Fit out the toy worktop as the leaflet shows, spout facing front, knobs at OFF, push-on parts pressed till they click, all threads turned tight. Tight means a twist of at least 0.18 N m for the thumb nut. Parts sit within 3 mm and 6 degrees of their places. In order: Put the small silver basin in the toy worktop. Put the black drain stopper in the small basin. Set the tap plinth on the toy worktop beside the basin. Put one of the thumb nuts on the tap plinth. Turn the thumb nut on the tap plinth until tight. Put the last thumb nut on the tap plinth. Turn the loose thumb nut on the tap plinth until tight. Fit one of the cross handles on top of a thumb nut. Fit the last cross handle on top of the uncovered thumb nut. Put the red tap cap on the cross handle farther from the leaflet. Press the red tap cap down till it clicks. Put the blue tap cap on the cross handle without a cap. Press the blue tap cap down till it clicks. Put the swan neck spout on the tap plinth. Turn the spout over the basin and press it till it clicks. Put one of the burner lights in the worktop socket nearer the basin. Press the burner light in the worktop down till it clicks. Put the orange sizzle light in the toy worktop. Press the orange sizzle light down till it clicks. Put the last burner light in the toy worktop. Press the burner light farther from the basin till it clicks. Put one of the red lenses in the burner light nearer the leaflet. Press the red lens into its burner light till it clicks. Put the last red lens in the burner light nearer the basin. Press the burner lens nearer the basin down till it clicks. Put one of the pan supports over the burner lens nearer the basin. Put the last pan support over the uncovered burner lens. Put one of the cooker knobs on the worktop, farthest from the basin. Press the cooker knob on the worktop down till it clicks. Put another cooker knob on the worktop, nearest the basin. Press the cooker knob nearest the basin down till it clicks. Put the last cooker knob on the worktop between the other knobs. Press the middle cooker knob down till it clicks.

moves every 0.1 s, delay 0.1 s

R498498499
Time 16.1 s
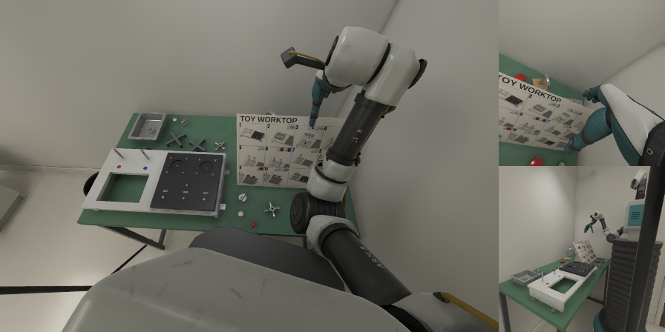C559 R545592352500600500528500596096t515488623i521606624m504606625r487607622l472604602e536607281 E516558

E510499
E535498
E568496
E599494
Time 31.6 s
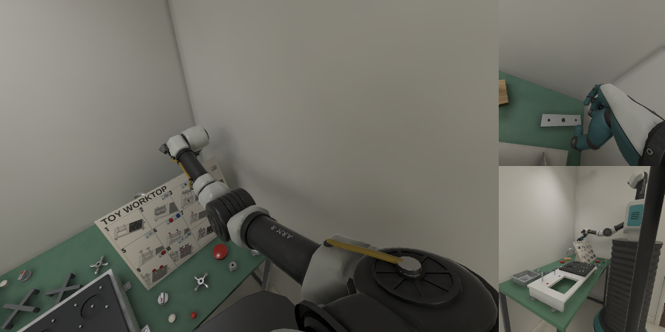C544 R438643398497600499451499587028t516518607i516576607m506544574r490540566l479539560e489596307 E470544

hold
hold
R500498498501500500500 B500500501
B498503508
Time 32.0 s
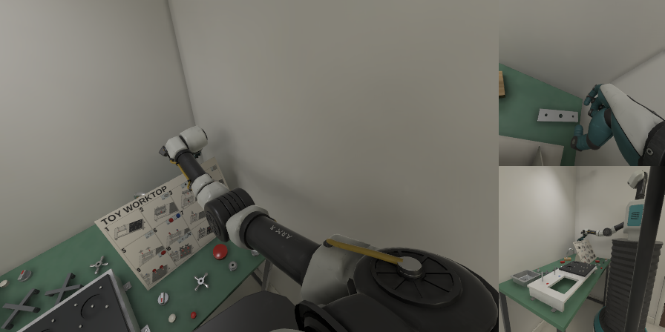C544 R438643398500600500450500587028t516518607i516576607m506544574r490540566l479539560e489596307 E470544

B494508521
B489514537
B485518551
B482522562
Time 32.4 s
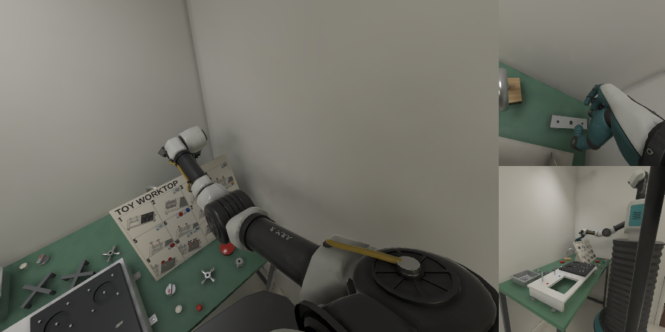C544 R438644397500600500450500587028t516518607i516576607m506544574r490540566l479539560e488596305 E470544

B480525569
B479526573
R502498500500500500500 B479525573
B480524570
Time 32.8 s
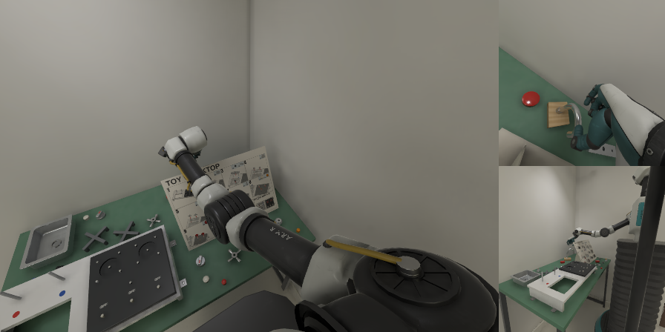C544 R439643398500600500450500587028t516518607i516576607m506544574r490540566l479539560e490596307 E470544

B482522564
B485518552
B489514539
B494509524
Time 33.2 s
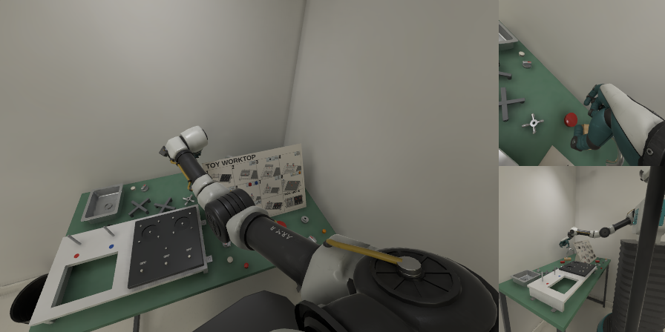C544 R439643399500600500450500587028t516518607i516576607m506544574r490540566l479539560e490596308 E470544

B498504511
B501504511
B504507523
B506513540
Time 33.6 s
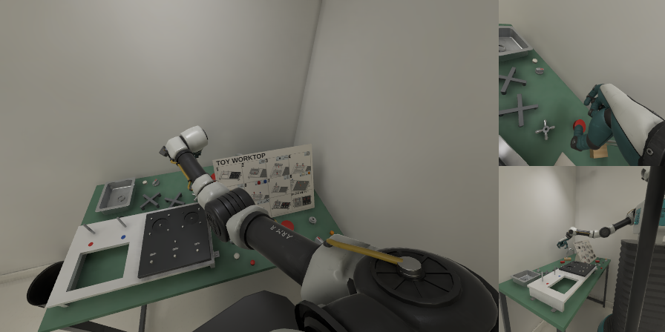C544 R438643398499600500450500587028t516518607i516576607m506544574r490540566l479539560e488596307 E470544

B508518554
R494498496 B509522564
B510525571
B510525573
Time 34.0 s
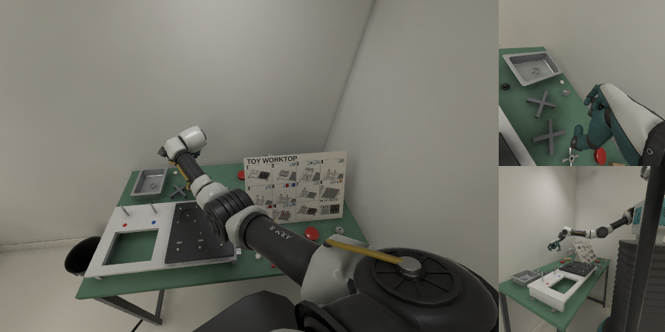C544 R438644398500600500450500587028t516518607i516576607m506544574r490540566l479539560e488596307 E470544

B510525573
B509523569
B508521562
B507516550
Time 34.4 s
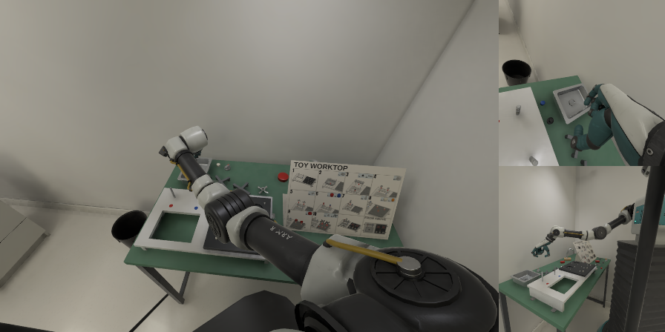C544 R439644398500600500450500587028t516518607i516576607m506544574r490540566l479539560e490596307 E470544

B506512537
B503507521
hold
B501500502
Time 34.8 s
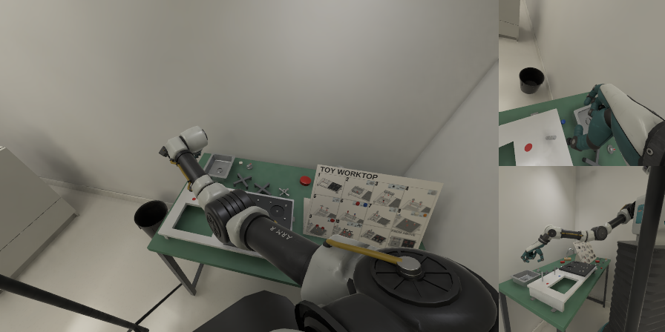C544 R439644398500600500450500587028t516518607i516576607m506544574r490540566l479539560e490596307 E470544

B502499503
B503500506
B504500509
B505500511
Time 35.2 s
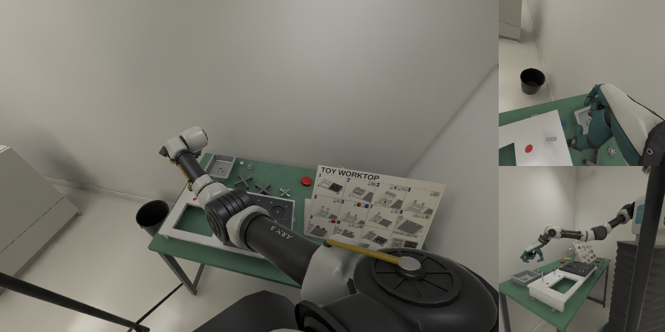C544 R438644398500600500450500587028t516518607i516576607m506544574r490540566l479539560e488596307 E470544

B505500513
B506500515
B507500516
B507500517
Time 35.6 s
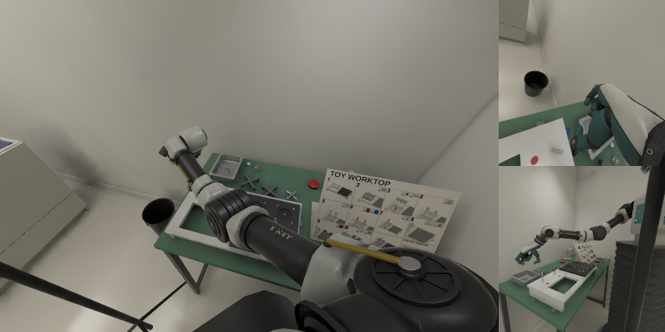C544 R438643398500600500450500587028t516518607i516576607m506544574r490540566l479539560e489596307 E470544

B507501517
B508500518
B508500517
B507500517
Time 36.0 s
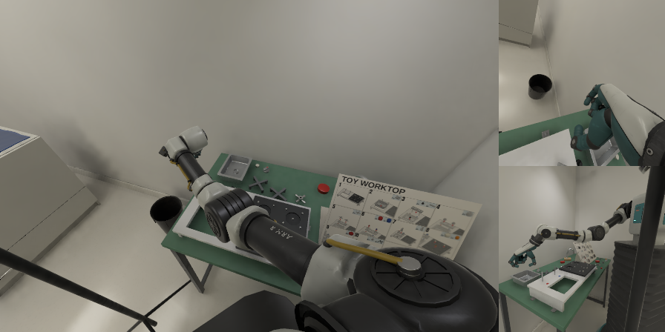C544 R438643398500600500450500587028t516518607i516576607m506544574r490540566l479539560e489596307 E470544

B507501516
B506500515
B506500513
B505500512
